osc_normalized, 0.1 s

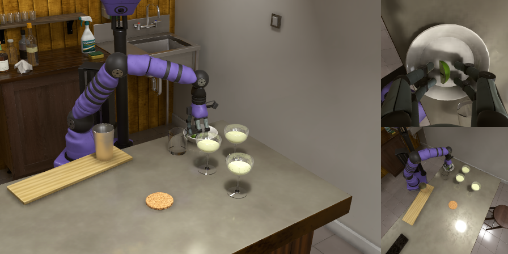R 39 513 20, 0 0 -100, 81 59 0, 38, tips 19 -27 147, 18 27 146, -18 27 146, -18 -25 146. Camera 1901 768 994, -88 -14 -45, -17 99 3

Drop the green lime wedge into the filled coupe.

[0.000, 0.000, 0.000, 0.000, 0.000, 0.000, 0.39, 0.000, 0.000, 0.000, 0.000, 0.000, 0.000, 0.000, 0.000, 0.000, 0.000, 0.000, 0.000]
